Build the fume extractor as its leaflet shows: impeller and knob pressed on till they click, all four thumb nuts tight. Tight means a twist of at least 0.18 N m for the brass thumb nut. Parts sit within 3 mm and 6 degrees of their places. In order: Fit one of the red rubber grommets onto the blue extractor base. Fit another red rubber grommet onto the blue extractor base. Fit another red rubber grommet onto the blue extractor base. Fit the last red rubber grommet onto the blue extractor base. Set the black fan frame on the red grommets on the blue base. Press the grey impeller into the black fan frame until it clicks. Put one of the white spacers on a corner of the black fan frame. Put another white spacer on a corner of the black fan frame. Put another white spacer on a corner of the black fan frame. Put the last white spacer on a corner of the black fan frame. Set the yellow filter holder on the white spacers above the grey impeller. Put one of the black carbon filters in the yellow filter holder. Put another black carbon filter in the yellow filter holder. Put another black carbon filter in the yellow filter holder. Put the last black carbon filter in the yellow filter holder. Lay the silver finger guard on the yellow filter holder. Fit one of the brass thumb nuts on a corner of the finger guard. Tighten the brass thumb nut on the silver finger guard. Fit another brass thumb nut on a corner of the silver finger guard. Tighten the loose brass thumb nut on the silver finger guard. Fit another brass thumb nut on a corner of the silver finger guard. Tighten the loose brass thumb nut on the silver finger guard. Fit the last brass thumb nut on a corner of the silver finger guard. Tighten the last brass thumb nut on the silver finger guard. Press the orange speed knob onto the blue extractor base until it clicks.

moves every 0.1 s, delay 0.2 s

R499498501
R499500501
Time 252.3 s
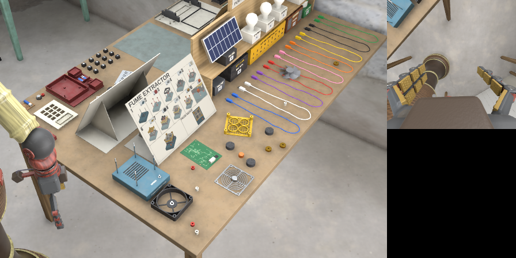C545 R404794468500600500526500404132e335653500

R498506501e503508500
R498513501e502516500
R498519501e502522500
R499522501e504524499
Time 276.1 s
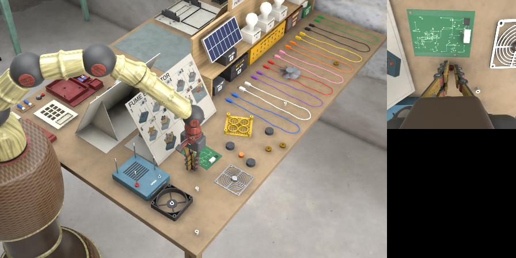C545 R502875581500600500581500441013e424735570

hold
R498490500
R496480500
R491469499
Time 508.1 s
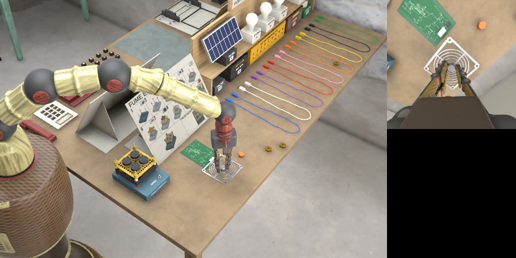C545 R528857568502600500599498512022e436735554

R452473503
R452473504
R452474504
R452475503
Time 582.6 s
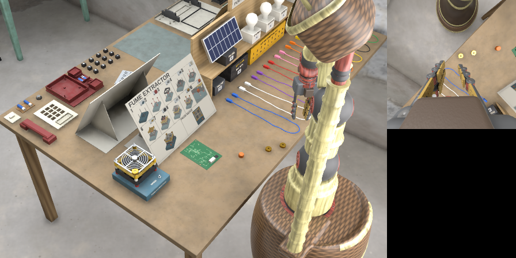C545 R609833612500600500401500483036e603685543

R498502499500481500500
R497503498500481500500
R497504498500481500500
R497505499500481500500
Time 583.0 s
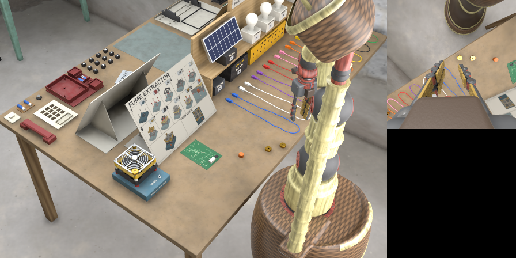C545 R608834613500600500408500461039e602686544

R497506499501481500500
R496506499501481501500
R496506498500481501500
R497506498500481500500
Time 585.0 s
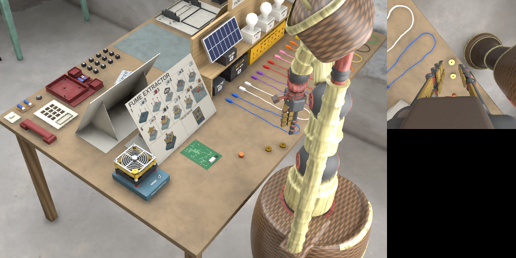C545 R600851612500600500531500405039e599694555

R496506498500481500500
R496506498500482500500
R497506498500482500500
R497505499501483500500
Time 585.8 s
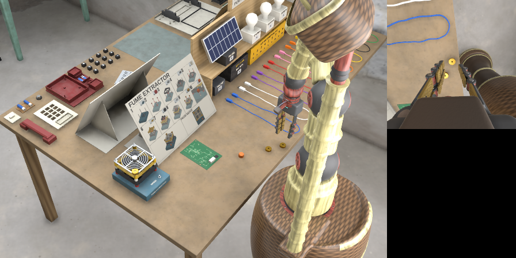C545 R597856612500600500573500431039e598697559

hold
hold
R500506498
R500514497
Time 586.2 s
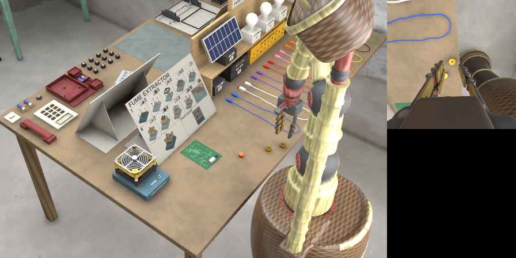C545 R597857612500600500575500434039e598697559

R500523497
R500527497
R500526497
R500520498
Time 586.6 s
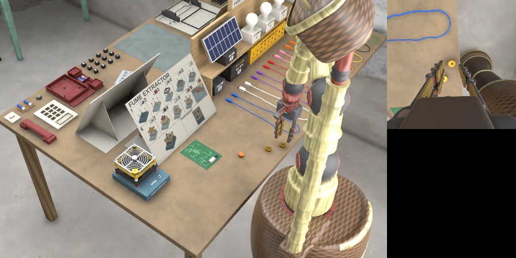C545 R597865612500600500575500434039e598701563

R500513498
R500507498
hold
R501499499
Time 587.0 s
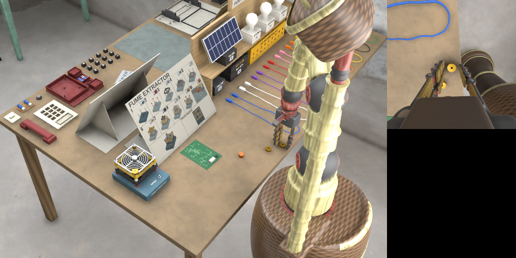C545 R597873611500600500575500434039e598708569

hold
hold
R500498499500499500472
hold
hold
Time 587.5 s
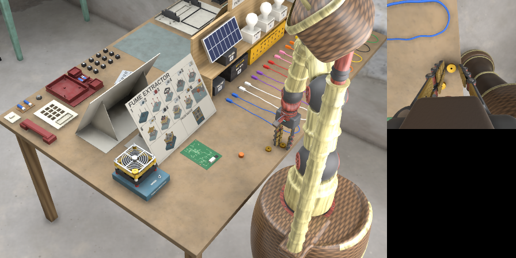C545 R597874611500600500575500434039e598709570

hold
hold
hold
hold
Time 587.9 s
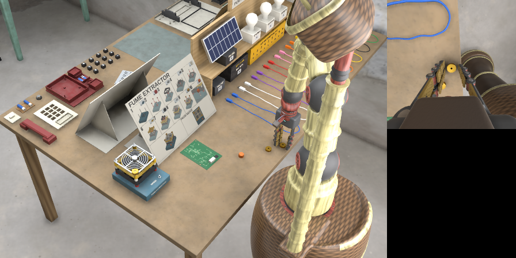C545 R597874611500600500576500435035e598709570

hold
hold
hold
hold
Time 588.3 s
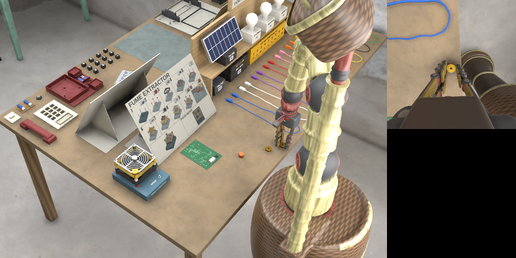C545 R597874611500600500576500435023e598709570

hold
R499489499
R498479498
R493474496500496500500
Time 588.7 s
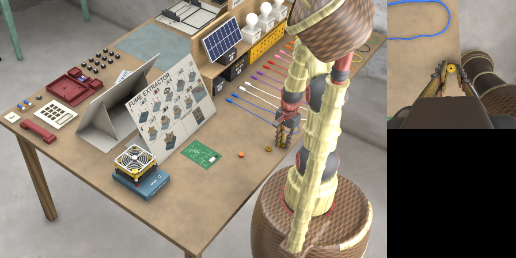C545 R597874611500600500576500434022e598709570

R486476494500492500500
R477481493500487500500
R471487492500483500500
R468490492500481500500
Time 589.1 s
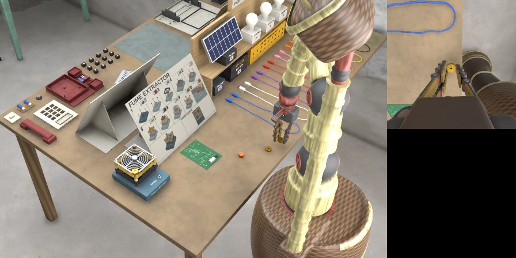C545 R592864610500600501581500441022e596702563

R468490490499481501500
R468490490499481501500
R468490490500481501500
R468491490500481501500
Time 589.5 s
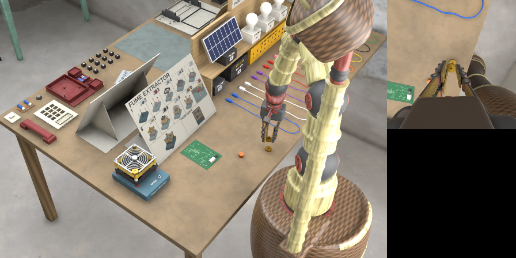C545 R580860607501600500593499463022e589698559

R468491490500482501500
R468491490500482501500
R468491491500481501500
R468491491499481501500
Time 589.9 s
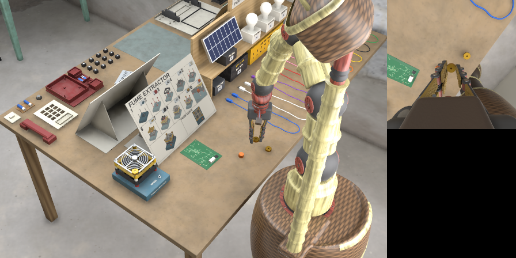C545 R564856603501600501600500493022e582696554

R468491490499481500500
R468491490500481500500
R468491490500481501500
R468490491500482501500
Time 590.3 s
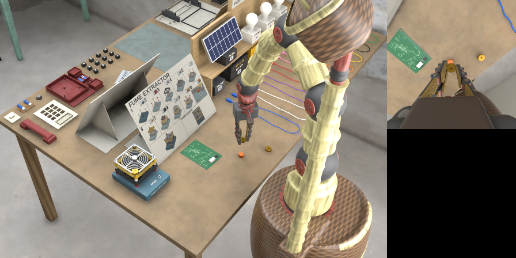C545 R550853599501600500598499522022e575695550

R468490491500482501500
R468491491499481501500
R468491491499481501500
R469491491500481501500
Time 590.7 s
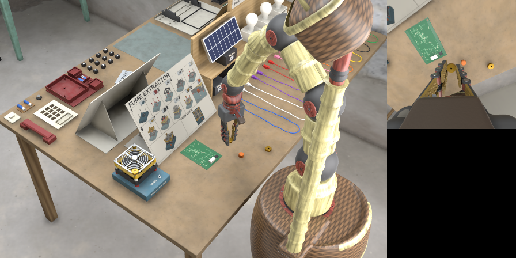C545 R536849595501600501588499548022e569693546

R469491491500481501500
R468490491500481501500
R468490491500482500500
R469491491500482500500
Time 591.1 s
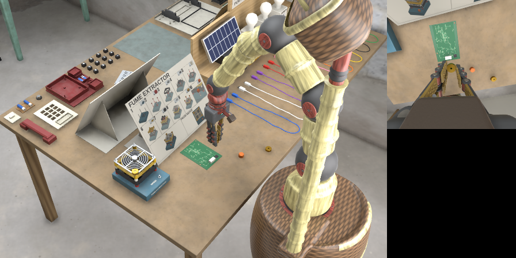C545 R522846591500600501570499571022e564693543

R469491492499481501500
R469491492499481501500
R468490492500481501500
R469491491500481500500
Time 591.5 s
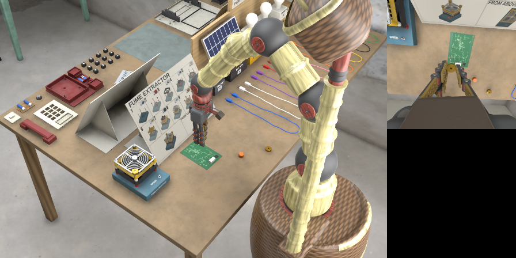C545 R508843587500600500547500588022e558693540

R469491491500482500500
R469491491500482501500
R469491491499481501500
R469490492499481501500
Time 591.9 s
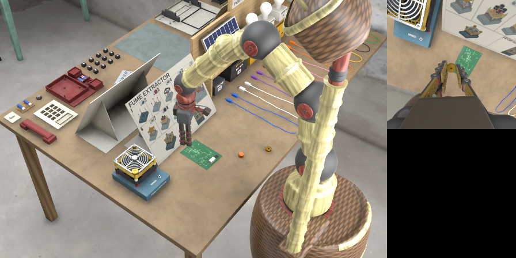C545 R495840584501600501524499597022e552694538

R469491492500482501500
R469490492500482501500
R469491491500481500500
R468490492500481501500
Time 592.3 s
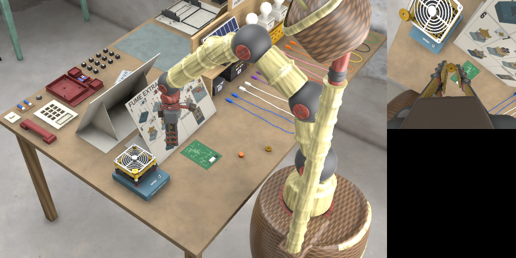C545 R479836579500600500492500600022e546696536

R469491492500481501500
R470490492500481501500
R470490492500482500500
R469491491499482500500
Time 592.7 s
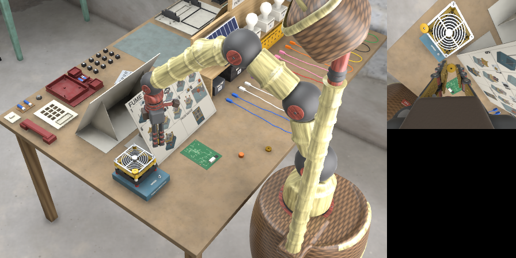C545 R467833576500600500468500595022e539699535

R469491492500481501500
R469490492500481501500
R470490491500481501500
R469490491500481501500
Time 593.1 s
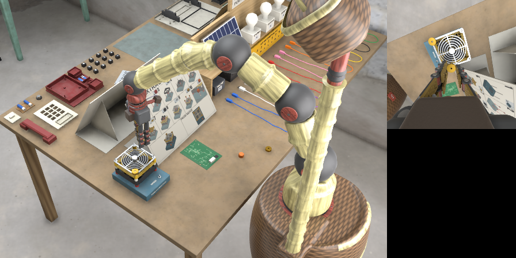C545 R451829571501600500439500580022e532702533

R469491492500482500500
R469491492500482500500
R471492492500482501500
R476496493500484501500
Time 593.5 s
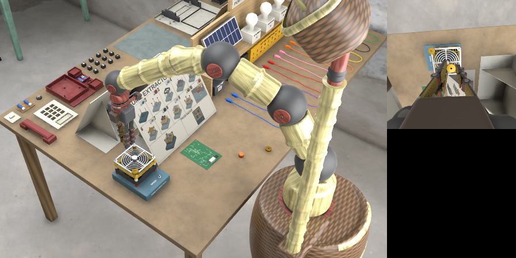C545 R437826568501600500420501559022e524707532

R483502495500487501500
R490510497500493501500
R496513499
R499508500
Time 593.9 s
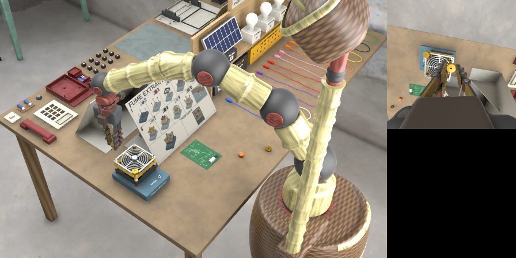C545 R427826565500600501409500540022e518713531

R501501500
hold
hold
hold
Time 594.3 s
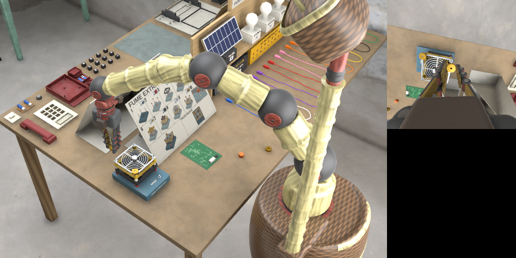C545 R425830565500600501408500540022e516715531

hold
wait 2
R503497501
hold
hold
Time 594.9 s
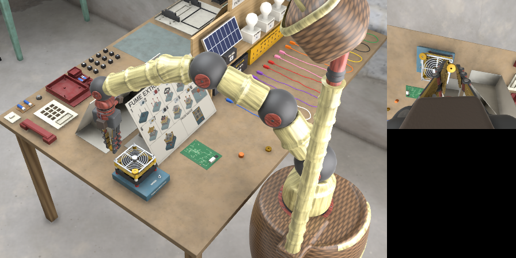C545 R425830565500600501408500540022e516715531

hold
R502505501
R502512501
R502517500
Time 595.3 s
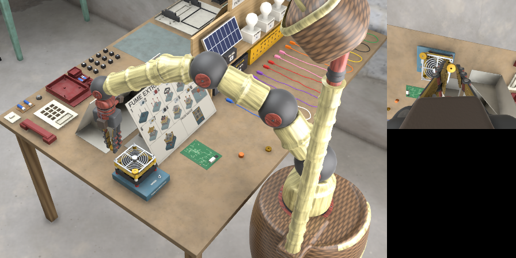C545 R426830565500600501408500540022e516715531

R502517500
R502516500
R502513501
R502510501499500500500
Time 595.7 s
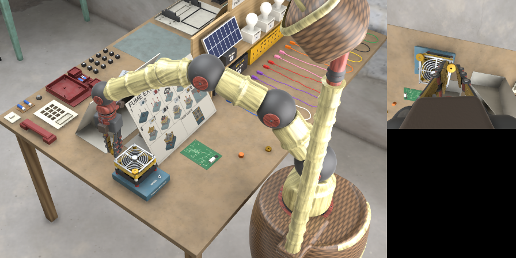C545 R426836565500600500408500540022e514719532

R502508500
R502506500
R502504500
hold
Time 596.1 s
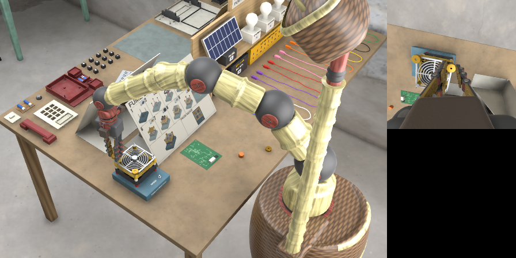C545 R426843565500600500408500540022e513722533

hold
R502498500
hold
hold
R502501500
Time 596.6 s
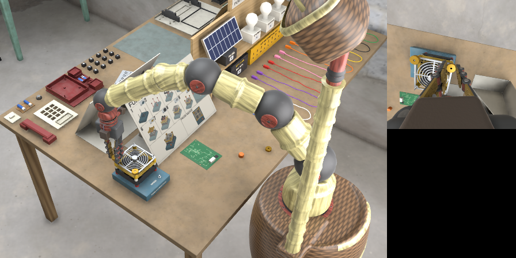C545 R426844565500600500408500540022e512722533

R502503500500503500500
R502502500500522500500
R502499500500543500500
R502499500500552500500
R502499500500553500500
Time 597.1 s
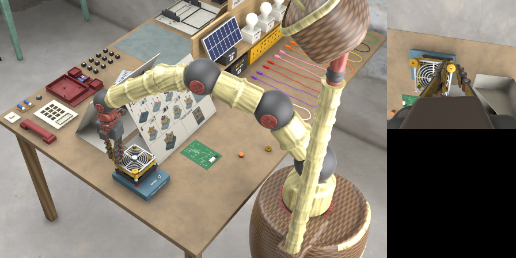C545 R426845565500600500415500552022e512723534

R502499500500554500500
R502499500500554500500
R502499500500554500500
R501499500500554500500
